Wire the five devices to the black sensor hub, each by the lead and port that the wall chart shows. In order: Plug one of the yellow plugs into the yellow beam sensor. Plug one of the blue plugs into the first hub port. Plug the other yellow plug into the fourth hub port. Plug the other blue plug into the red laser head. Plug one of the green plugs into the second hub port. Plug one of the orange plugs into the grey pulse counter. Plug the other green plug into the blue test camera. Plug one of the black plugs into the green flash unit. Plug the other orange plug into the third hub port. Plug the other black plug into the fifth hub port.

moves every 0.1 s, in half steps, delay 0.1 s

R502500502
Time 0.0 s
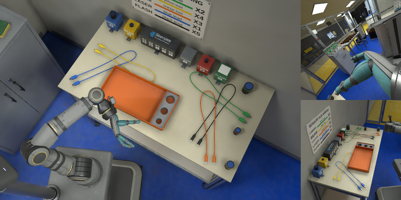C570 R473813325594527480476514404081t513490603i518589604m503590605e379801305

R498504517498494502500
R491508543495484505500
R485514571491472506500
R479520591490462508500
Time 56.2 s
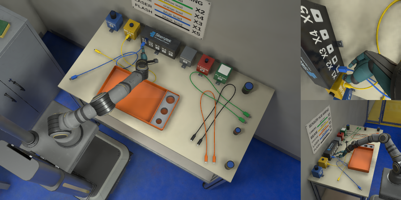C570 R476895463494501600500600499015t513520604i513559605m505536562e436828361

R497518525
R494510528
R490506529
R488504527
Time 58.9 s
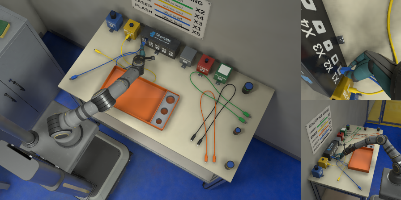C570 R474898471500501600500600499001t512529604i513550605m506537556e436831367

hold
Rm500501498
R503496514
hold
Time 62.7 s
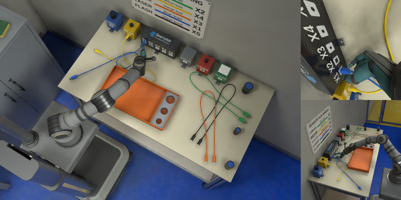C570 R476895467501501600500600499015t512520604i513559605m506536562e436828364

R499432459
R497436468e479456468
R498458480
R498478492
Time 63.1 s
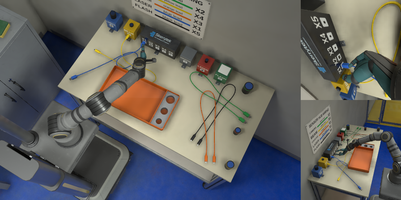C570 R476884461501501600500600499015t512520604i513559605m506536562e432820358

hold
R500498500
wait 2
R488502501497492495500
R474504502493484487500
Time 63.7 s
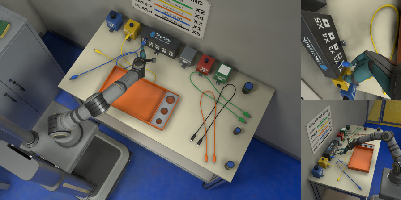C570 R476884460500501600500600499015t512520604i513559605m506536562e432820358

R466506503489474480500
R466504503489468476500
R468504503488466474500
R470504503488464472500
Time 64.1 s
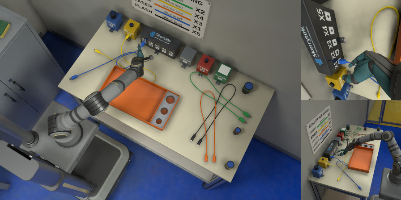C570 R470885461486507599513599495015t512520604i513559605m506536562e430818360

R470504503489464470500
R470502504489464470500
R470502503491464469500
R468502505493464469500
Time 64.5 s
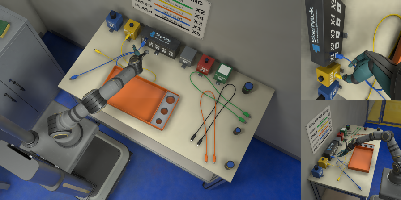C570 R465886461470516594529595493015t512520604i513559605m506536562e429817361

R468502503493464469500
R468500505495464468500
R468500503497464468500
R468500505499464467500
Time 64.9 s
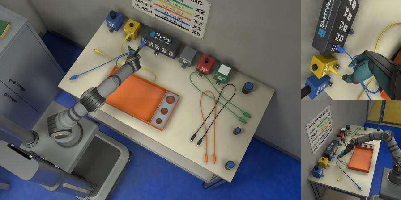C570 R459886461454527585547588498015t512520604i513559605m506536562e427816362

R468502503499466469500
R466502505499466469500
R466502503501466469500
R466500505503464469500
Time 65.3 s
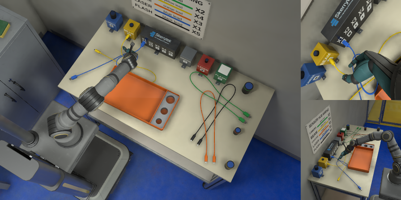C570 R453887462444537574562578509015t512520604i513559605m506536562e426815362

R466500503505464468500
R466500503505464468500
R466500503507466468500
R466502503510466469500
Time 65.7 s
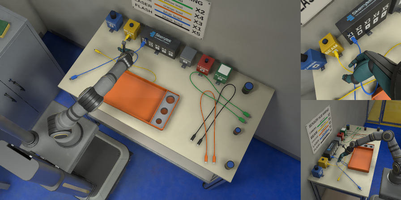C570 R446888462437548561573562527015t512520604i513559605m506536562e426814361

R466502503512464469500
R466502503512464471500
R464502504512466471500
R464502504514466470500
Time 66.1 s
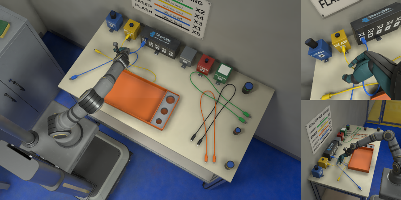C570 R441888462435555552576548544015t512520604i513559605m506536562e427814359

R464502504516466472500
R464502504518466471500
R464506504519466473500
R464508504521466473500
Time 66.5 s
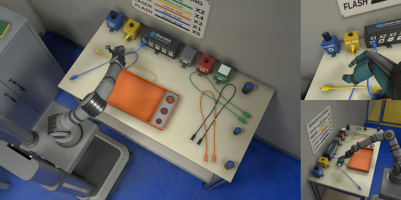C570 R434889462435562544572530563015t512520604i513559605m506536562e430817357

R466510501521466475500
R464512502523466476500
R457518501520470481500
R453526502517476486500
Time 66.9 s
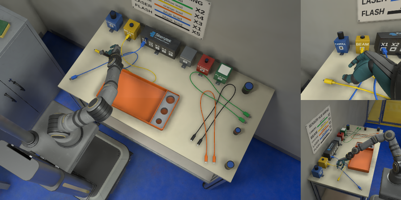C570 R428891463437567539560511579015t512520604i513559605m506536562e435823353

R449536503510486492500
R451540502
R466530501502498498500
hold
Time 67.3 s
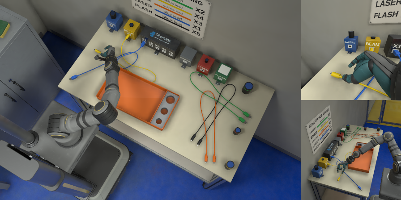C570 R419897463437568538552501585015t512520604i513559605m506536562e439830353

hold
hold
R500500500
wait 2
R486506511
R474512522
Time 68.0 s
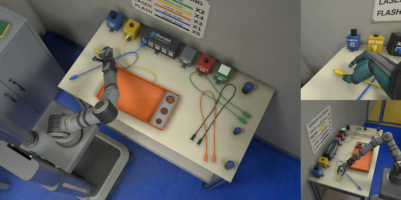C570 R418898463438568538552500586015t512520604i513559605m506536562e439830354

R469520525500502500500
R476526520
R485528514
R492530508
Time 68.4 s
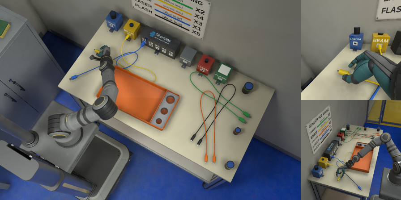C570 R413901466438568538552500585015t512520604i513559605m506536562e439831359

R495522503
hold
hold
Rt500503500i500498500
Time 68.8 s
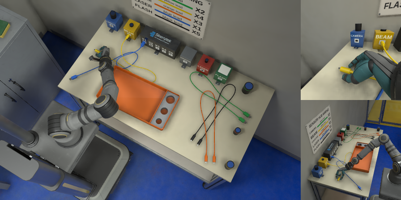C570 R412905467438568538553500585015t513520604i513559605m506536562e439833361

Rt499505500i500496500
hold
Rt499505500i500496500
Rt499504500i500496500
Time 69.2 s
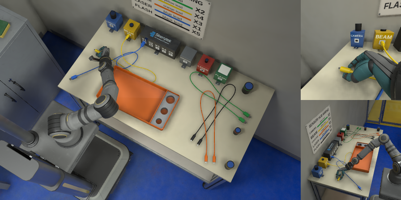C570 R412905467438568538553500585010t514524605i513556605m506536562e439833361

Rt499505500i500496500
Rt499505500i500495500
Rt499505500i500495500
Rt499502499i500498499
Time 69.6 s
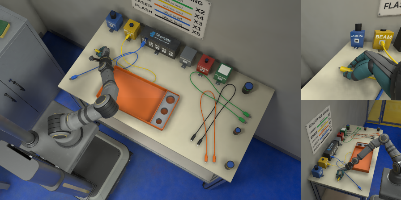C570 R412905467438568538553500585004t514528605i513553606m506536562e439833361

Rt500510497i501491497m500500499
Rt501518493i503483493m500500498
Rt502523490i504478491m500500497
R500498500
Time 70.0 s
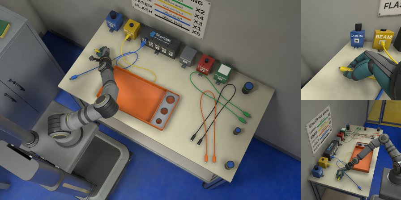C570 R412905467438568538553500585002t514530604i514551605m506536560e439833361

R500478500t501522491i504478491m500500497
R500458500t501521491
R500444500t500515494i503484494m500500497
R500446500t500509497i502490497
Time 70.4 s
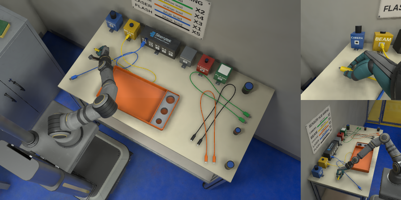C570 R412900467438568538553500585001t514530604i513551605m506536557e438829360

R500464500m500500497
hold
hold
Rm500501498
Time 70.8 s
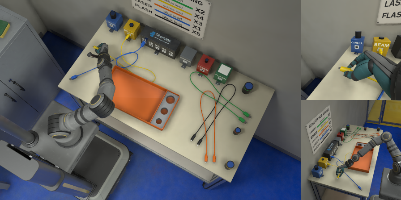C570 R412895467438568538553500585002t513529604i513551605m506536554e436826359

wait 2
R523486495500508500500
R547476490500516500500
R566470485500528500500
R572474482500538500500
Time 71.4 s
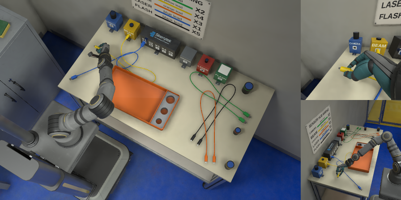C570 R416893467440569542557500582003t513529604i513551605m506537553e435823356

R577480479500544500500
R579486479500546500500
R581492476500548498500
R581498478500548498500
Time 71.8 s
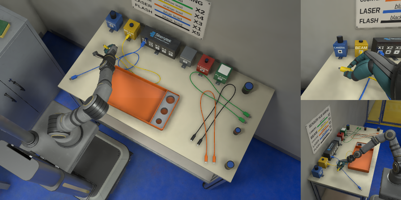C570 R430890464452568555576500565003t513529604i513551605m506537553e429815354

R579500479500548498500t501512496i501489496
R579500479498546498500t502514495i502487495
R579498477498546498500t502512496i502489496
R579498479498546498500
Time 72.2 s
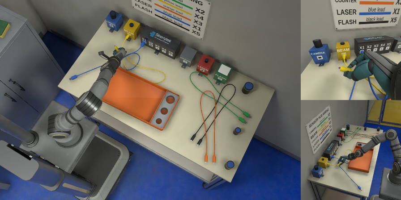C570 R442890461468569565589500545003t514529604i513551605m506537553e424811356

R579498479500548500500t501514495i502487495
R579498479500548500500t500512496i501489496
R581498478500548498500t500514495i501487496
R579500479498546498500t501516494i502485495
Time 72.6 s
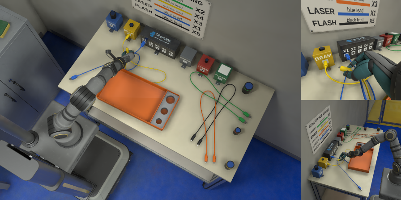C570 R457890457486569571598500519003t515529605i514551605m506537553e419808361

R579500479498546498500t501518493i503483494
R578500481498548500500t501516494i503485494
R580500480498548500500t501518493i503483493
R578500481498548500500t501520492i503481492
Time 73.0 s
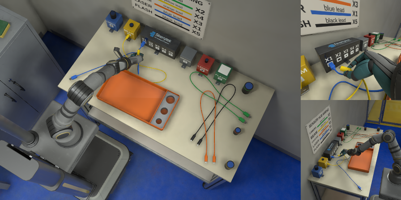C570 R471890454506570572600500491002t515529604i513551605m506537552e416808367

R580500480498546498500t501522490i503479490
R580500480500546498500i504479491
R578506483500544500500t501519492i503482492
R574512490500538500500t501517494i501484494
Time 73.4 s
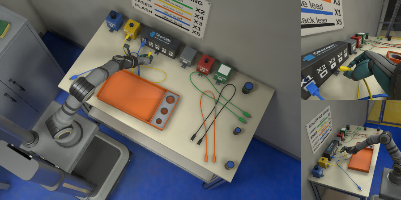C570 R485890451526570567593500464002t514530604i516551605m506537553e418812372

R562524501498526500500t501514495i502487495
R544534513t501517494i502484494
R529532518t501519492i501482492
R518524518t502521491i503480491
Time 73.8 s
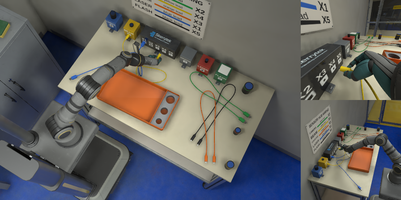C570 R497893450537571561586500448002t514529604i514551605m506537552e422819377

R511512512t501515495i503486495
Rt500510497i501491497
R500502502
hold
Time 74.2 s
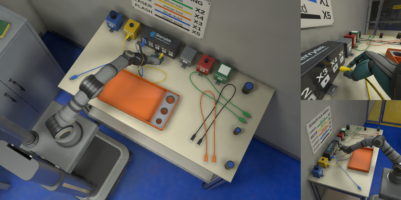C570 R499896453537571560585500448003t514529604i514551605m506537553e424823380

hold
hold
hold
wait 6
R502500502505498497500
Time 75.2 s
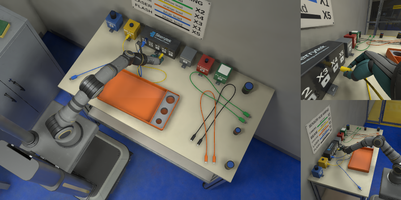C570 R499896453537571560586500448003t514529605i513551605m506537552e424823380

R503502505509494494500
R503504505511492494500
R501504506509494494500
R502502502507496496500
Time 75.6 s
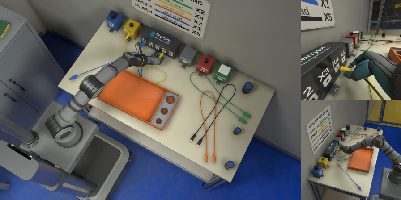C570 R499897454537566565587500451003t514529605i513551605m506537552e424823380

hold
R502500500
R500500500
hold
hold
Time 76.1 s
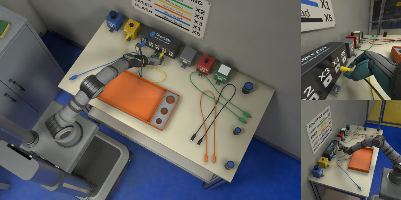C570 R499897454537565567588500452003t514529605i513551605m506537552e424824380

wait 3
R503498503
R506498507
R505500511
R505500513
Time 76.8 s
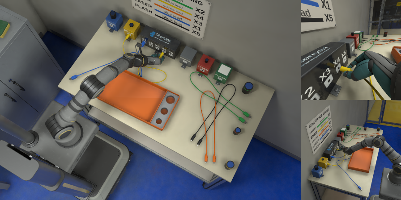C570 R500897455537565567588500452003t514529605i513551605m506537552e425824380

hold
R502500508t501512496i502489496
Rt501514495i502487495
Rt502516494i503485494
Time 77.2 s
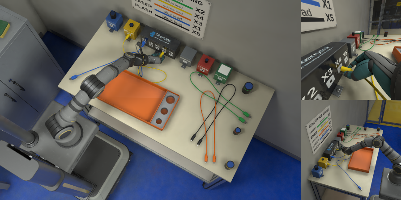C570 R500897456537565567588500452003t514529604i513551605m506537553e425825381

Rt502518493i503483493
Rt502520492i503481493
Rt502522490i504479491
Rt502522491
